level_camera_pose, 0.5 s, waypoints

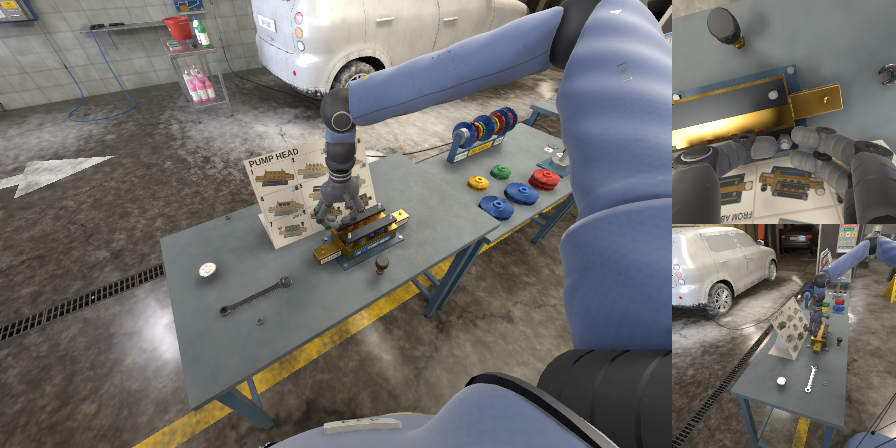R 10 592 568, 0 100 0, -97 0 -26, 14, tips 0 -19 158, 15 17 160, -15 18 161. Base. Head -15 46. Camera 696, 0 72 69, 100 0 0
R502648392500600500403500474014t500500500i500500500m500500500 B500500500 E500500

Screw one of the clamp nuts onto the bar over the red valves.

R502648392500600500468500405014t500501500m500499500
